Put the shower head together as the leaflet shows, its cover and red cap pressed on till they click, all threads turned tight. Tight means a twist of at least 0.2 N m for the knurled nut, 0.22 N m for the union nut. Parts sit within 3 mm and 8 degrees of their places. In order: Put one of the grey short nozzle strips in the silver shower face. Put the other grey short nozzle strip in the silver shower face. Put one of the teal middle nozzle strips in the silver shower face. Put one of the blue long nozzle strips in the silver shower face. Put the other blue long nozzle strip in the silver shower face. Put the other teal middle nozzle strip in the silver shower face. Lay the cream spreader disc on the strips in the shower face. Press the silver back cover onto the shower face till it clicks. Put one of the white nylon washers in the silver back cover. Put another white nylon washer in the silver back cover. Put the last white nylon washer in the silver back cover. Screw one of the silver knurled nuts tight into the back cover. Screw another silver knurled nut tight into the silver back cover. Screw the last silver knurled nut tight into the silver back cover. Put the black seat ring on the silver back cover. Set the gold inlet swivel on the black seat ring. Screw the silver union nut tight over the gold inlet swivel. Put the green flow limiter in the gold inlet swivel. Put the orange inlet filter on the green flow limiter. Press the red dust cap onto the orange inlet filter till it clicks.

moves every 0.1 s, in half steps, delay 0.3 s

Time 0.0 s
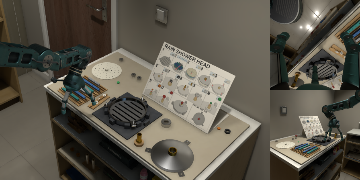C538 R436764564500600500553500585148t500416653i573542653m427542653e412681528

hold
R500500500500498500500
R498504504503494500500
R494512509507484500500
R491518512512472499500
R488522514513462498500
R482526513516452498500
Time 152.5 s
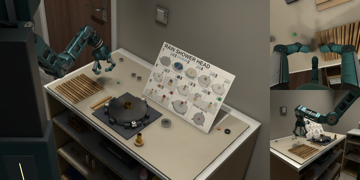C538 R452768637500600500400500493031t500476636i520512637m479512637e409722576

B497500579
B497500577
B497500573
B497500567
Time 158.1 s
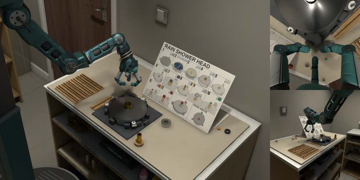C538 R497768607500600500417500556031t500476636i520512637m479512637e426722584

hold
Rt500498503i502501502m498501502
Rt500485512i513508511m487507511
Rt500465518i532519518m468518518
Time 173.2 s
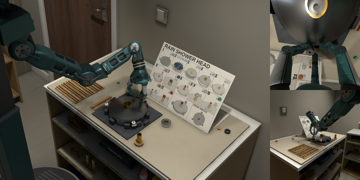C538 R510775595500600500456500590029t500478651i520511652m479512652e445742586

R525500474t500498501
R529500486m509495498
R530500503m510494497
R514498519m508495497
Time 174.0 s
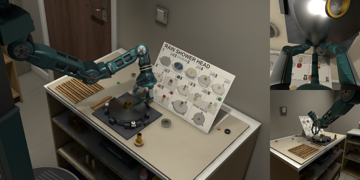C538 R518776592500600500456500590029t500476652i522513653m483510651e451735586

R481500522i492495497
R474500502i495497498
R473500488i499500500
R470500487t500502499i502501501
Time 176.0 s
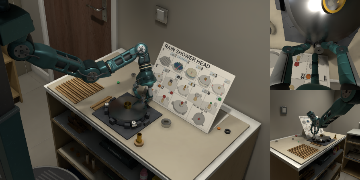C538 R518776595500600500456500590035t500476653i526515654m480512652e451734588

R473500488i499500500
R470500487t500502499
R468500491i501501500
R478502484t500505498
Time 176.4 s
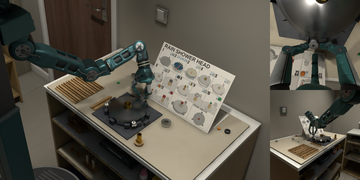C538 R515776598501600500456500590032t500473653i520511652m479512652e448737588

R491502474
R509500476t500502499
R523500480t500499500
R526500478
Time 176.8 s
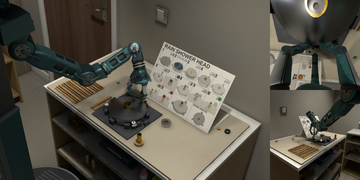C538 R510776595500600500456500590032t500476652i521512652m479512652e445742586

R526500475
R528500487m506496498
R528500504m508496497
R516500521m505497498
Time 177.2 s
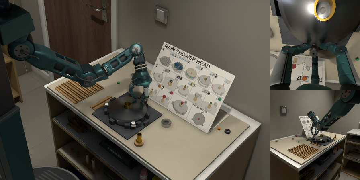C538 R514776591500600500455500589036t500476652i521512652m474515654e448739584

R502500529m501500500
R501500534m498501501
R506498535m498501501
R496500531i495497499
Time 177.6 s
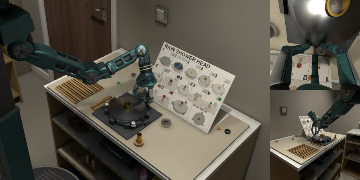C538 R518776593500600500456500590033t500476652i524514653m481511651e451735586

R481500522i493496498
R474500502i496498499
R473500488t500501500i499500500
R470500487i501501500
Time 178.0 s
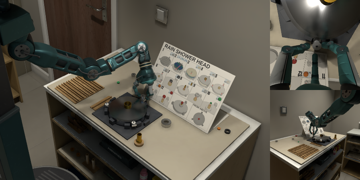C538 R517776599500600500456500590033t500475652i522513653m479512652e450735589

R468500491t500504499
R478502484t500505499
R492502473t500506499
R511500474t500502499
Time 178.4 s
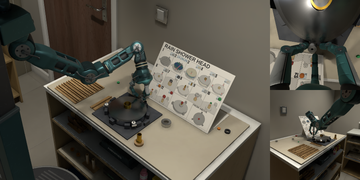C538 R512776597501600500456500590034t500472653i521512652m479512652e446740587

R523500480t500499500
R526500481
R525500476m504497499
R528500487m507496498
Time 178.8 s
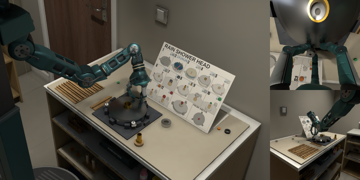C538 R511776593500600500455500589033t500477652i521512652m476514653e447741585

R530500503
R516498518m505497498
R502498529m501500500
R502500536i498499500m499501500
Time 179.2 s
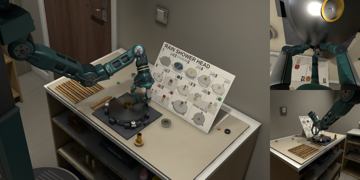C538 R517776590500600500456500590033t500476652i521512652m478513653e451736584

R506500535m498501501
R496500531i494497499
R480500523i493496498
R472500503
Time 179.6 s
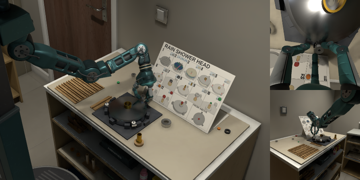C538 R518776595500600500456500590036t500476652i526515654m480512652e451733588

R473500488i499500500
R469502486i501501500
R470500493t500504499
R480500500t500505499
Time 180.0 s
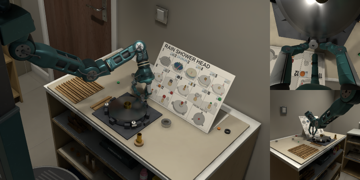C538 R515776598501600500455500590034t500472653i520512652m479512653e448738588

Rt500506498
Rt500506498
Rt500506498
R498500501t500506498
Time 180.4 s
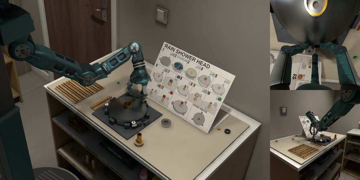C538 R510776597501600500456500590035t500472653i521512652m479512653e446741587

R498500487t500506498
R500500473t500506498
R512500476t500501500
R522500483t500497501
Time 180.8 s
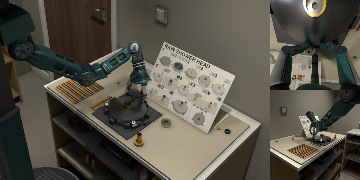C538 R510776596500600500456500590033t500475652i521512652m479512653e445741586

R526500481
R526500475t500497501m504497498
R528500487m506496497
R528500504m508495497
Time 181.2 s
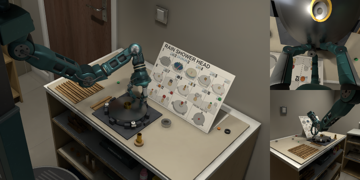C538 R512776593500600500455500589034t500477652i521512652m475515654e447740585

R514500519m505497499
R502500529m500500501
R501500534
R506500535
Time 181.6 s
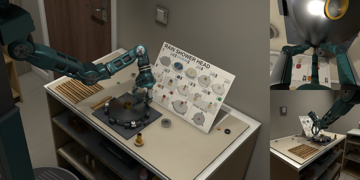C538 R518776591500600500456500590032t500476652i523513653m480511651e451736585

R496500531i495497499m499501500
R481500522i493496498
R474500502i496498499
R473500488i499500500
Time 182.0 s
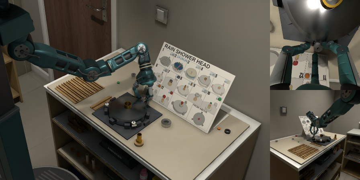C538 R518776597500600500455500590035t500476652i525515653m479512653e451734588

R469500486
R468500491t500504499i501501500
R478502484t500505498
R492502473t500505498
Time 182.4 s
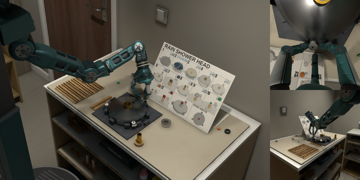C538 R514776597501600500455500590034t500472653i520512652m479512652e447739587

R511500474t500502499
R523500480t500500501
R526500481t500499501
R525500476m505497499
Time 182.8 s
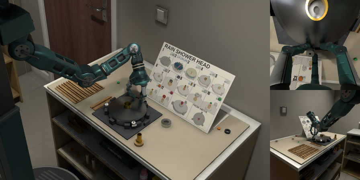C538 R510776594500600500455500589033t500476652i521512652m477513653e446742585

R528500487
R530500503m508495498
R514498519
R502498529m501500500
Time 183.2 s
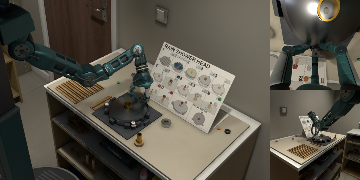C538 R515776590500600500455500589036t500476653i521512652m474515654e449738584

R501500534m498501500
R506500535
R496500531i495497499
R481500522i493496499
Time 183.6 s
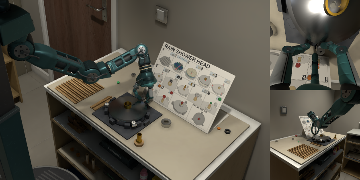C538 R518776593500600500456500590034t500476653i525514653m481511652e451735587

R474500502i496498499
R473500488i499500500
R469500486t500502499i501501500
R468500491
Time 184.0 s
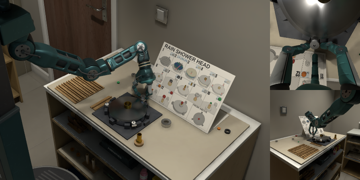C538 R516776599501600500455500590033t500474653i521512652m479512652e449736589

R478502484t500505498
R492502473t500505498
R511500474t500502499
R524500482t500499500
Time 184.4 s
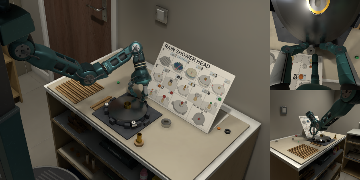C538 R510776596501600500456500590034t500473653i521512652m479512652e445742586

R526500481t500499501
R524500475m505497499
R528500487
R528500504m508495498
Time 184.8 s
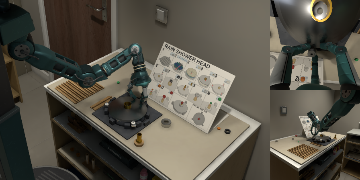C538 R513776592500600500455500589036t500476652i521512652m474515654e447740585

R516498521
R502500529m501500500
R502500533m498501501
R505500534i497498499m498501500
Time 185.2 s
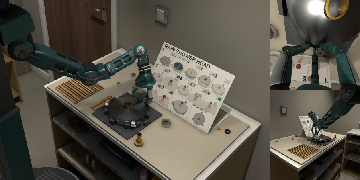C538 R518776591500600500456500590032t500475653i522513653m480512652e451736585

R496500531i495497498
R481500522i493496498
R474500502i497498499
R473500488i499500500
